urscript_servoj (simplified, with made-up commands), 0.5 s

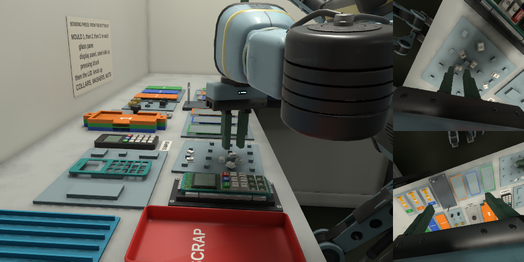R joints 157 34 -89 102 -54 104 -107, 409 -139 321, 0 0 -100, 0 100 0, 110. L joints 108 47 -79 126 85 -97 14, 410 184 37, 0 0 -100, 89 45 0, 21. Torso joints 375. Base. Camera 399 785 250, 14 -94 -31, -99 -15 2
right: servoj([2.7428, 0.5924, -1.5475, 1.7796, -0.9385, 1.8207, -1.8657])
right: rq_move(0)
left: servoj([1.8780, 0.8232, -1.3723, 2.1926, 1.4817, -1.6881, 0.2497])
left: rq_move(207)
set_torso([0.375])
set_base([0.000, 0.000, 0.0000])

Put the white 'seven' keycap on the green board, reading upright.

left: servoj([1.8477, 0.8217, -1.3897, 2.1846, 1.4415, -1.6667, 0.2434])
set_base([0.000, 0.000, 0.0001])
